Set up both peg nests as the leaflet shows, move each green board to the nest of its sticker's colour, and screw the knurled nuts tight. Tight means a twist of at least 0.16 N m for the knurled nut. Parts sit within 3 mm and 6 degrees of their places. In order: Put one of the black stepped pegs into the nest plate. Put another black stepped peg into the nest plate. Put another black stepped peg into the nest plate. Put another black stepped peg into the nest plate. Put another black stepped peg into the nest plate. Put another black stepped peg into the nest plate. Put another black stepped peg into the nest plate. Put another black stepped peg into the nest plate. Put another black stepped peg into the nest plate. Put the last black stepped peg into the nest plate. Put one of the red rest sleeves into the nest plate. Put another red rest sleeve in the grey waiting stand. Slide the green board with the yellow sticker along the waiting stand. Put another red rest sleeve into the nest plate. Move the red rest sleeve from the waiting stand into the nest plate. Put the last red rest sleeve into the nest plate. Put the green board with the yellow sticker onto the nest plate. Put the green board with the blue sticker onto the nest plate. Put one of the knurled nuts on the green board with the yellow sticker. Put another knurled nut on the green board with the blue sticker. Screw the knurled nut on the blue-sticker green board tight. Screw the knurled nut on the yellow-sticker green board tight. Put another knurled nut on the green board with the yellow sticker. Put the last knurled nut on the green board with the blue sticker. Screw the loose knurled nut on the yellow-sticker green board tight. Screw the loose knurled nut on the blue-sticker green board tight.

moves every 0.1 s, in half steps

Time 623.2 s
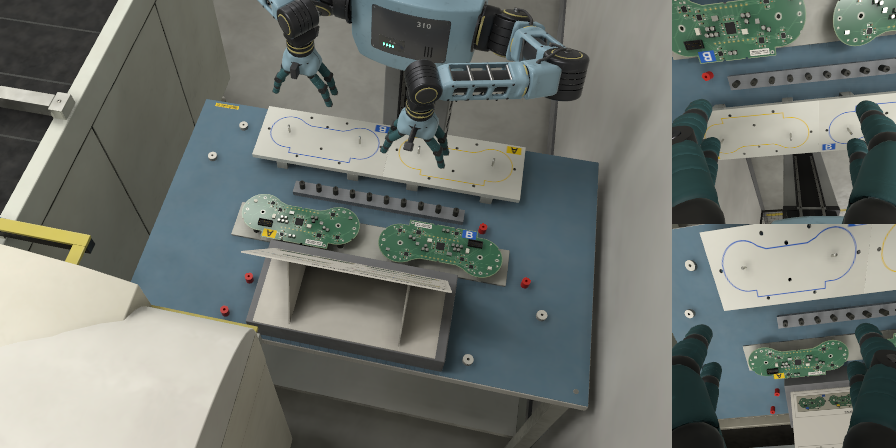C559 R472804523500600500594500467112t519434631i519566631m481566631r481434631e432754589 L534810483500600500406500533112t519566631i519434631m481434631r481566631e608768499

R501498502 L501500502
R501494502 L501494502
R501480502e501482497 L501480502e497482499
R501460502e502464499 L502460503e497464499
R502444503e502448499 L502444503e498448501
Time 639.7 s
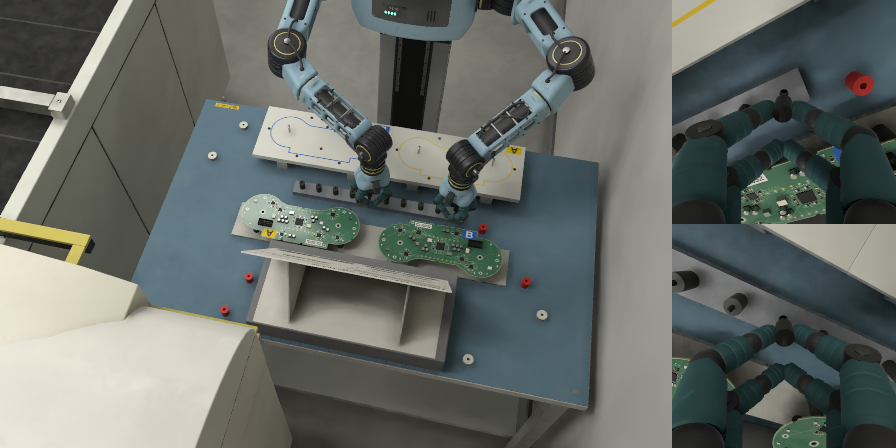C559 R511867489500600499598500521008t519488630i519513630m481505628r481495628e461796546 L562865477500600500579500438009t519511630i519487630m481495627r481505627e619780519

R500420510 L516416516
R504428527 L535434529i500527485
R508440543e476468507 L555456545r500482490
R514462566e470476509 L579476562t500484493m500517490
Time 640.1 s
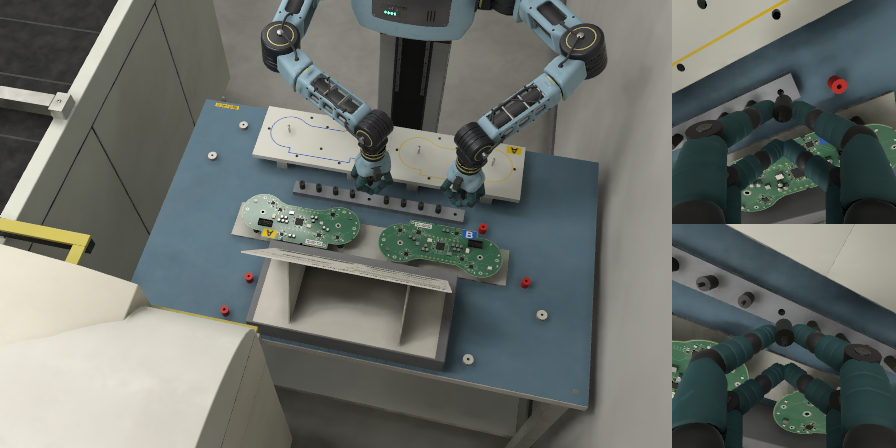C559 R511856492500600499598500521009t519488630i519513630m481505628r481495628e458791547 L566854480500600499579500438009t519511630i519487630m481495628r481505628e626774522

R519480584i500475487m500483490r500517490e466484514 L598490576i500527486r500483490e600500565
R523494603t500515493m500484491r500516491e464494515 L608498586e610522579
R524498617i500476487e465496517 L613500590e612534593
R525502624e465496517 L614502592t500484493i500525487m500516491r500484491
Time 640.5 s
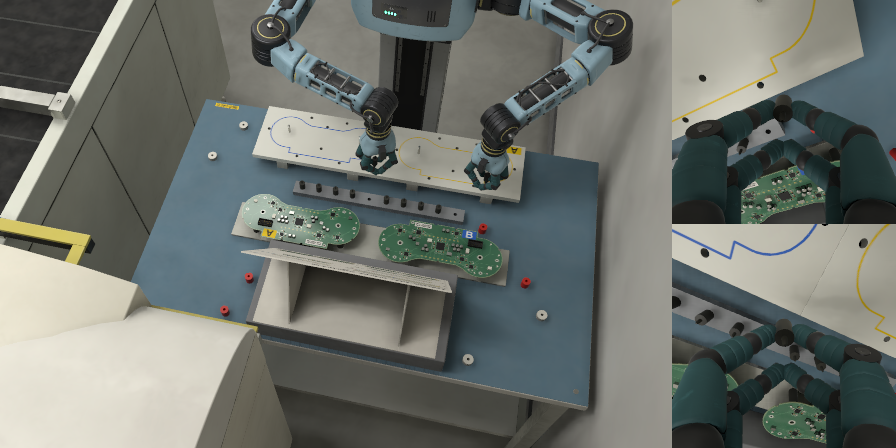C559 R515853505500600499598501521009t519488630i519513630m481505628r481495628e452789549 L582853492499600499579500438009t519512630i519487630m481495628r481505628e643776534

R523502622 L613502590
R520502607 L599502580t500485493
R516502586 L583502567i500524487m500515491r500485491
R511502558 L553502546m500515492
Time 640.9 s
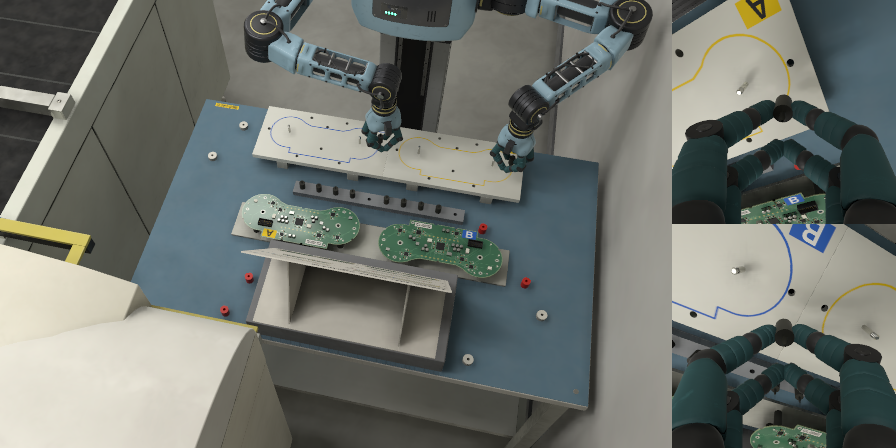C559 R519853522500600498598500521009t519488630i519513630m481505628r481495628e448788551 L599853504499600499579500438009t519512630i519487630m481494628r481505628e658784552

hold
hold
hold
hold
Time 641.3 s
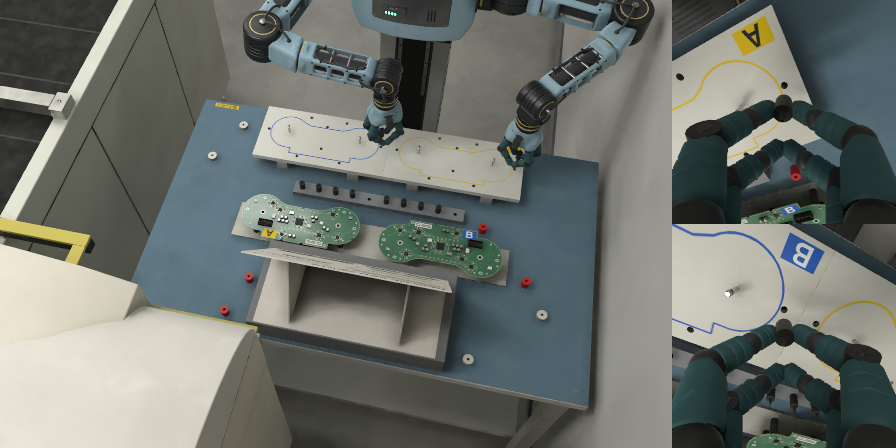C559 R519854526500600499598500521009t519488630i519513630m481505628r481495628e448789551 L602854507500600500579500438009t519512630i519487630m481494628r481505628e660786556

hold
R499518503 L501518504e498490494
R499536503 L499536503500498500500e498492489
R498550504502500499500 L501548502
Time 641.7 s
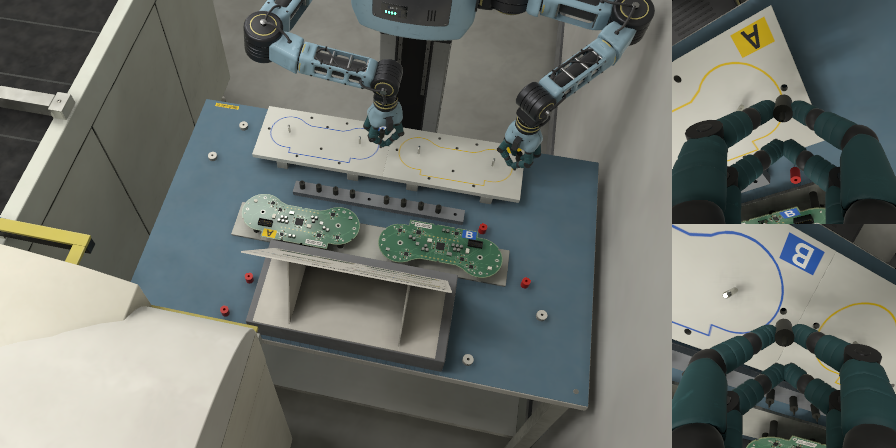C559 R520856526500600500598500521009t519488630i519513630m481505628r481495628e448789551 L603856507500600500579500438009t519512630i519487630m481494628r481505628e660785556

R498552504 L501550502
R498544504 L499542503
R498534504500500500500 L498534504
R499520503 L498520504
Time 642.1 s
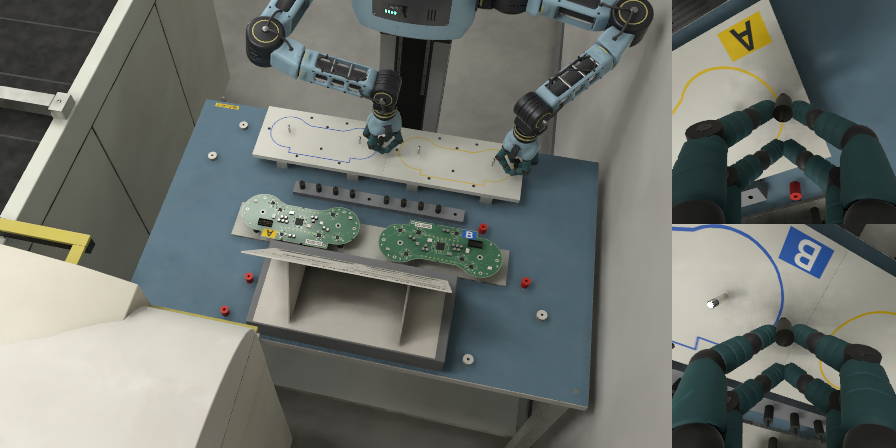C559 R519862526500600501598500521009t519488630i519513630m481505628r481495628e449793551 L603863507500600500579500439009t519512630i519487630m481494628r481505628e659786554

hold
hold
L499500503
hold
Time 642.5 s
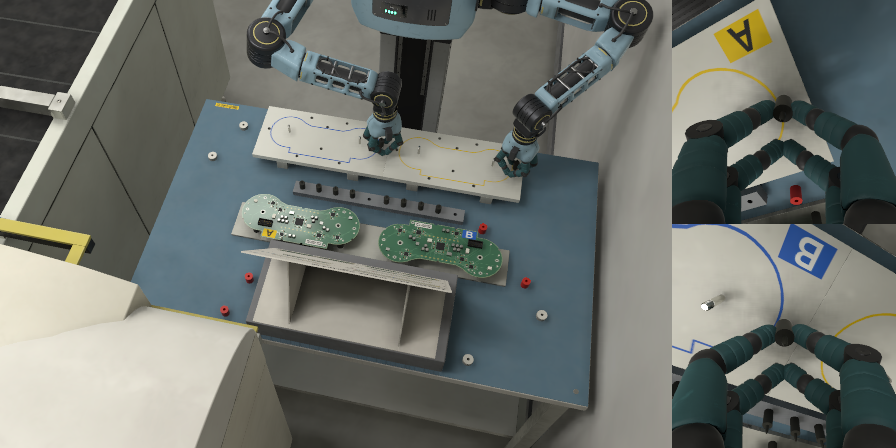C559 R520864526500600500598500521009t519488630i519513630m481505628r481495628e449793551 L603865507500600500579500439009t519512630i519487630m481494628r481505628e659786554

hold
hold
Lt500486494r500485492
L498498501
hold
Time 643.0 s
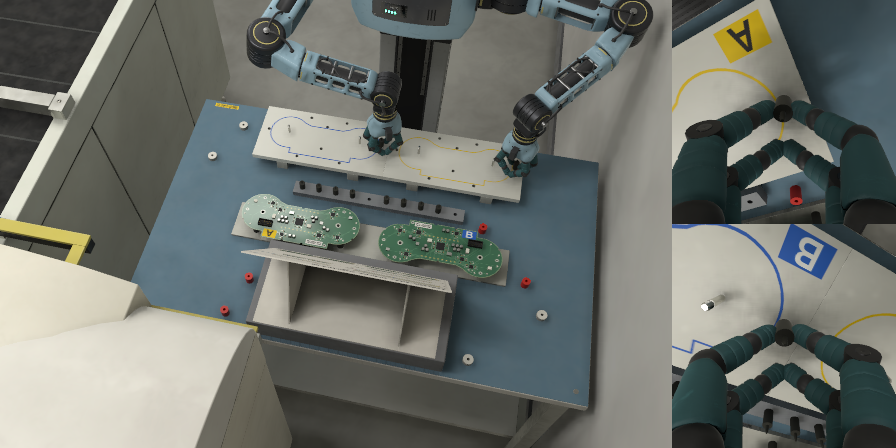C559 R520864526500600500598500521009t519488630i519513630m481505628r481495628e449793551 L603865507500600500579500439009t519512630i519487630m481494628r481505628e659786554

hold
hold
R498508504t500511496i500481491m500488494r500512494 L498506504t500489496i500519491m500511494r500489494
R498516504t500504499i500493498m500496498r500504498 L498514504t500496498i500506497m500504498r500496498
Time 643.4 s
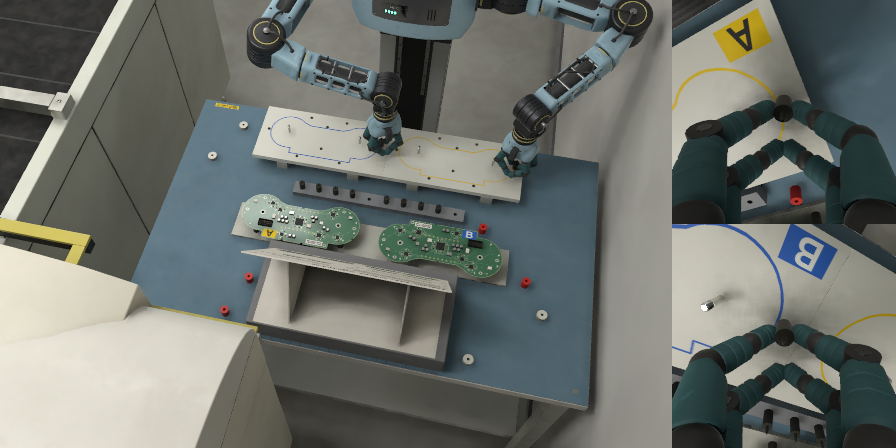C559 R520865526500600500598500521009t519488630i519513631m481506628r481494628e449793551 L603865507500600500579500439009t519512630i519487630m481494628r481505628e659786553

Rt500499500i500501500m500501500r500499500 Lt500501500i500499500m500499500r500501500
R498508501t500497500i500503500m500503500r500497500 Lt500503500i500497500m500497500r500503500
R498500501t500495500i500505500m500505500r500495500 L499500503t500505500i500495500m500495500r500505500
R498498501t500493500i500507500m500509501r500491501 L499494503t500507500i500493500m500491501r500510501
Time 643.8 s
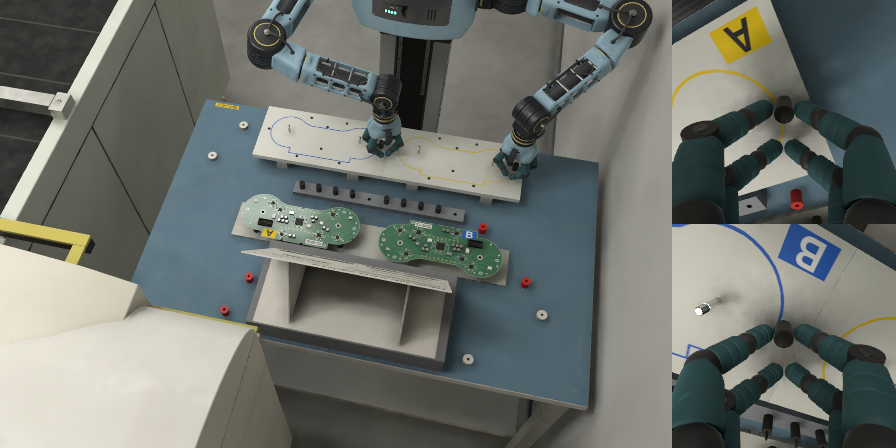C559 R519866526500600501598500521017t519483631i519517631m481510628r481490628e449794551 L603867507500600500579500439018t519516630i519483631m481490628r481509628e658786553

R498492501t500495500i500505500m500510502r500490502 L499482503i500496500m500490502r500510502
R498486501m500509502r500491502 L497466502m500492502r500509502
R499466503 L497444502m500495502
R498446501 L494428499m500497501r500503501
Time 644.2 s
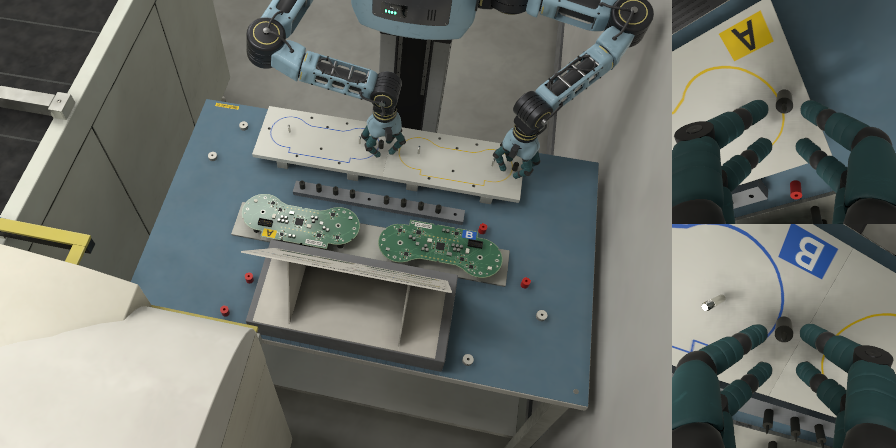C559 R519863526500600500598500521025t519479630i519521631m481519630r481481630e449794551 L602861507500600500579500439025t519521630i519480631m481481630r481519630e659786554

R497434499t500500501 L480432492t500500501m500498501r500502501
R493434493e497464499 L461448483
R484450477 L433472466
R474470459 L407492453
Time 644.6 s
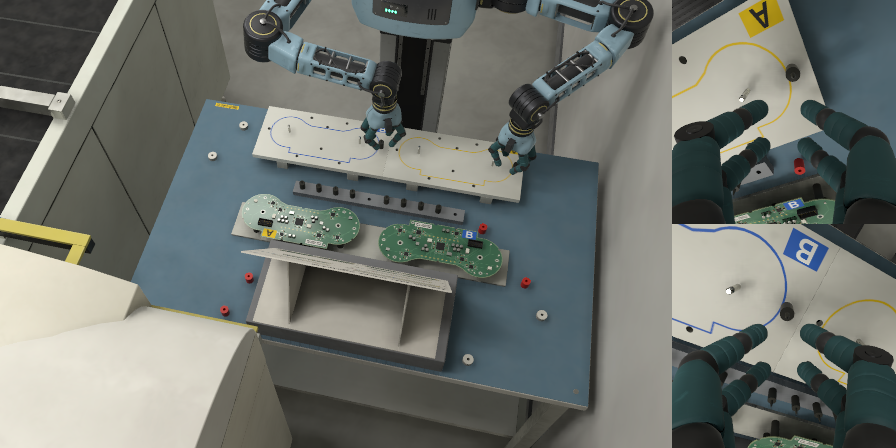C559 R518854524500600500598500521025t519479631i519521631m481520631r481480631e448789551 L596853504500600500579500439025t519521631i519480631m481480631r481520631e657783550

R460490435 L386504440
R449504416 L373508435
R442512402 L366510432
R439514394 L364510433
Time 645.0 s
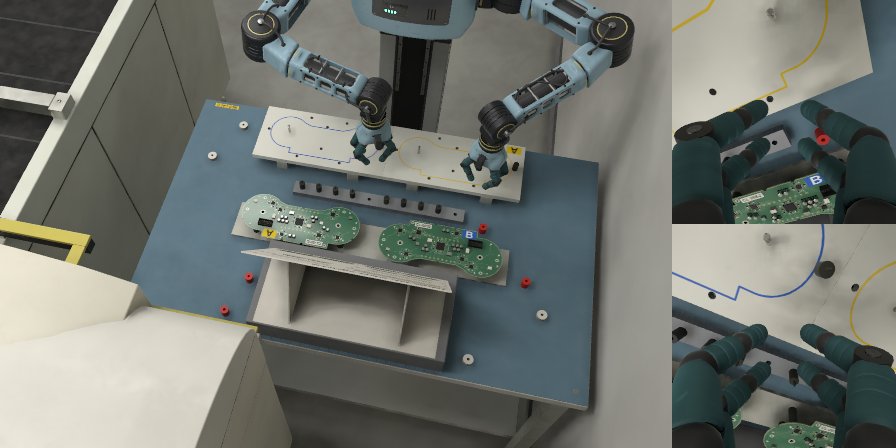C559 R511855511500600501598499521025t519479631i519521631m481520631r481480631e447788552 L577855493501600501579500439025t519521631i519480631m481480631r481520631e642778532

R440514395 L364512433
R442516402 L368512435
R449526416e522512490 L383518442
R459540433e527514486 L401528452
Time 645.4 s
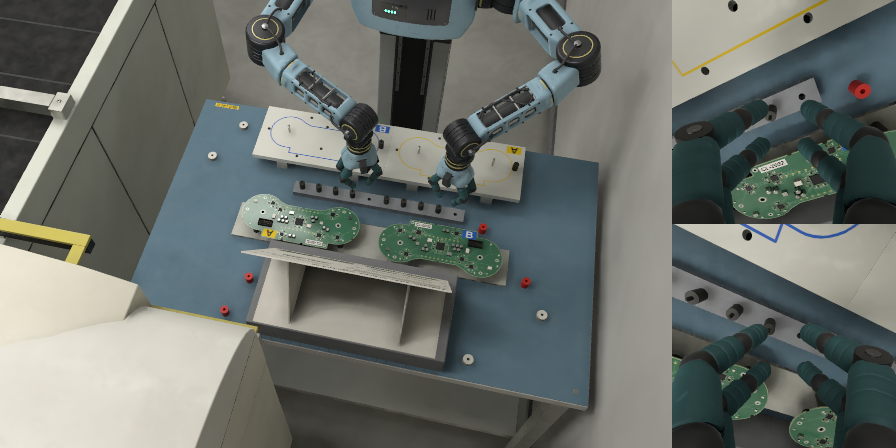C559 R502858496500600502598499521025t519479631i519521631m481520631r481480631e449791550 L558857483501600501579500439025t519521631i519480631m481480631r481520631e623779520

R473558458 L432550469
R487570477 L460570481e447536483
R495572493 L483578492e462536487
R500562500 L494572499
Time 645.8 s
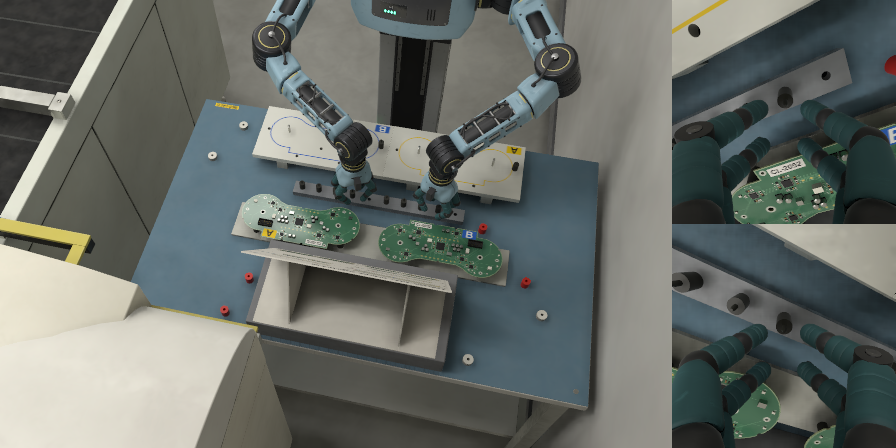C559 R500868491500600501598500521025t519479631i519521631m481520631r481480631e453794549 L551867480500600501579500439025t519521631i519480631m481480631r481520631e613784517

R501542502 L500550500
hold
L501510502
hold
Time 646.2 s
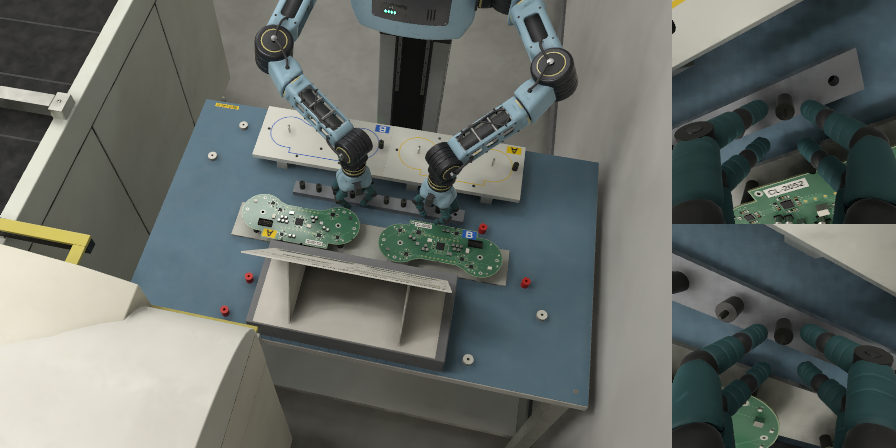C559 R500872491500600501598500521025t519479631i519521631m481520631r481480631e454797549 L551872480500600500579500439025t519521631i519480631m481480631r481520631e611787516

hold
hold
R499500503t500506499i500495500m500496500r500504500 Lt500494499i500509500m500505500r500495500
L499500503
Rt500506499 Lt500494500i500504500m500505500r500495500
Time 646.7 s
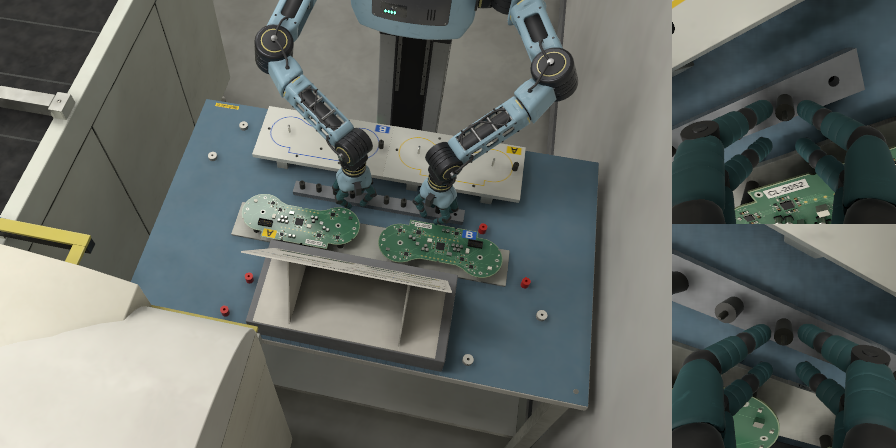C559 R500872491500600500598500521020t519482631i519519631m481518631r481482631e454797549 L551872480500600500579500439019t519518631i519483631m481482631r481518631e611787516

Rt500504500i500495500m500496500r500504500 L499498503t500496500i500503500m500505500r500495500
Rt500504500i500495500 Lt500501500i500500501m500502500r500498500
Rt500500501m500496500r500504500 L501500502t500493497i500514495m500512495r500488495
Rt500504498i500493497m500495498r500505498 L501500502t500484492i500527486m500524487r500476487
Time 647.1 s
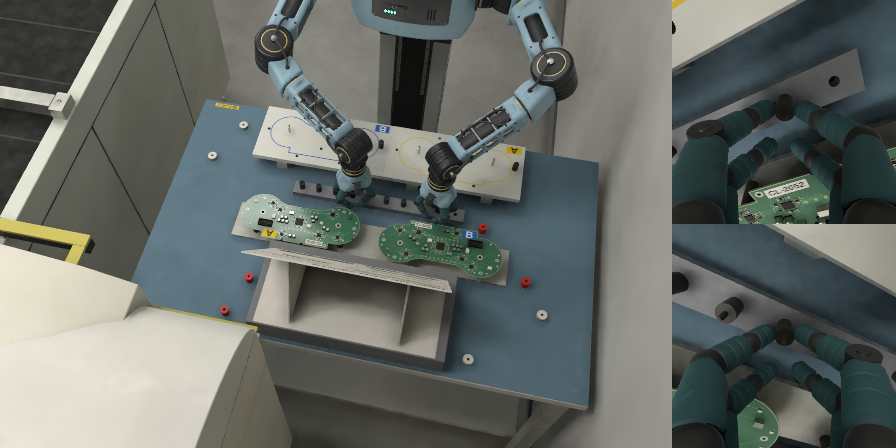C559 R500872491500600500598500521012t519486631i519515632m481513631r481487631e454797549 L551872480500600500579500439012t519515631i519487631m481488630r481512630e611787516

R499496503t500513494i500480491m500483492r500518492 L501496502t500478488i500533479m500530481r500470481
R499486503t500520489i500471483m500473484r500527484 L499482503t500479489i500531480m500522485r500478485
R499470503t500519490m500478487r500522487 L499466503t500478489i500532479m500523485r500477485
R499446503i500471484 L499442503i500533479
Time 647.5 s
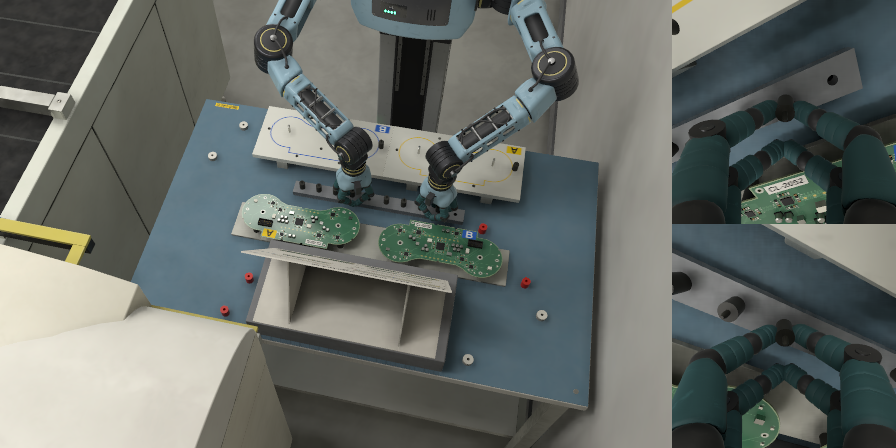C559 R500871491500600500598500521008t519489629i519513631m481505627r481495627e453796549 L551871480500600500579500439008t519513630i519489630m481495627r481505627e612786516

R499428503t500518491i500470483m500480488r500520488 L502422503
R498416508t500519491i500470482 L507412507
R495418518 L519416514e530460511
R486432536 L538434527e546466517
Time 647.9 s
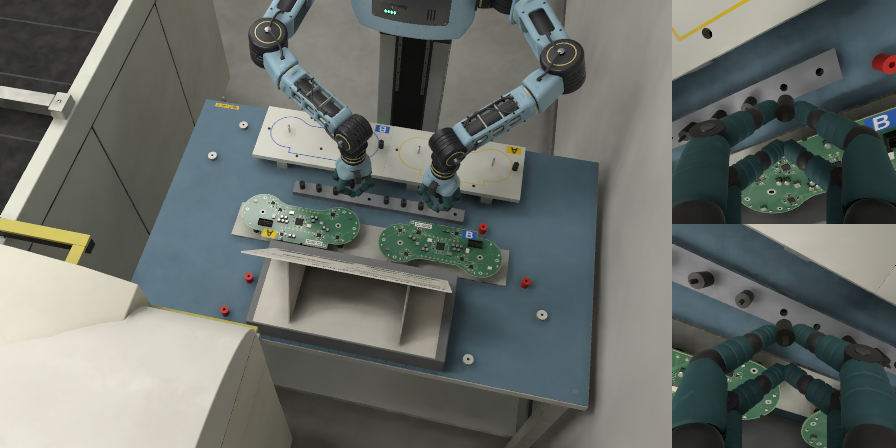C559 R500859492500600500598500521008t519489630i519513631m481505627r481495627e450791550 L552859480500600500579500439008t519513630i519489630m481495627r481505627e616781517

R478452556 L560458541e564472526
R469472582 L584478559
R462488599e428486550 L598492568
R463496601 L598500568
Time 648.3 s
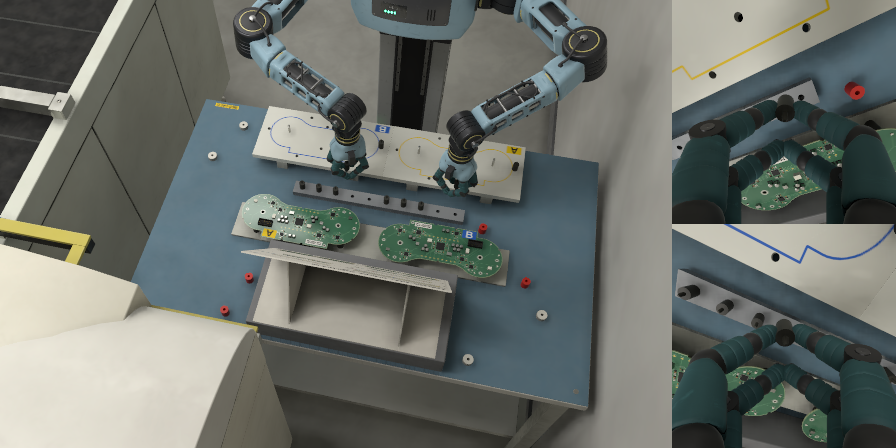C559 R496853502500600499598500521008t519489630i519513631m481505627r481495627e441788556 L563853487499600499579500439008t519513630i519489630m481495627r481505627e628777523

R468502588t500518491i500471483r500519488 L584502559
R478502559 L554502540
L529502521
R495502513
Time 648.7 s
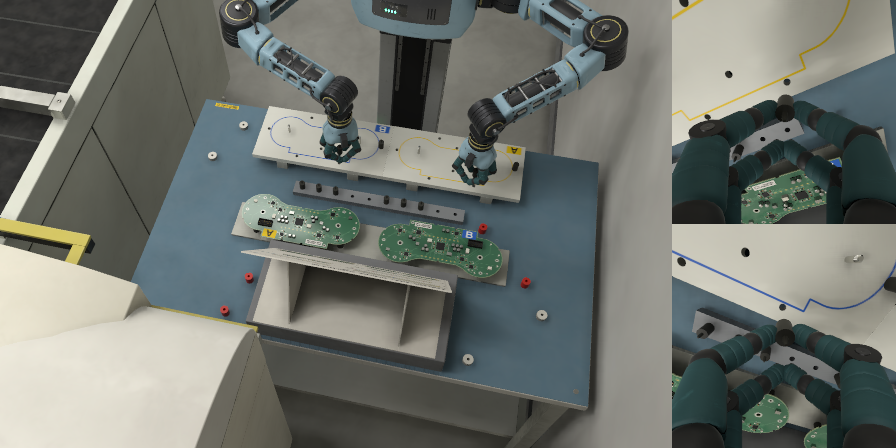C559 R492853513500600499598500521008t519489630i519513631m481505627r481495627e433787562 L573853494499600499579500439008t519513630i519489630m481495627r481505627e639777530

hold
hold
L501498504
hold
